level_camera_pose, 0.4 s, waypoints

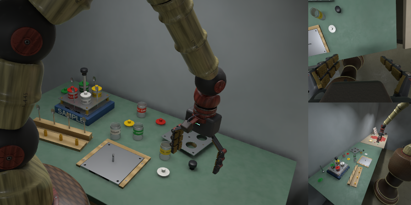R 176 627 747, 0 100 0, 77 0 -64, 132. Base. Camera 896, 4 50 87, 100 -8 0
R544657437500600500577500436132 B500500500

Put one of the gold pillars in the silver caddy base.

B538603500
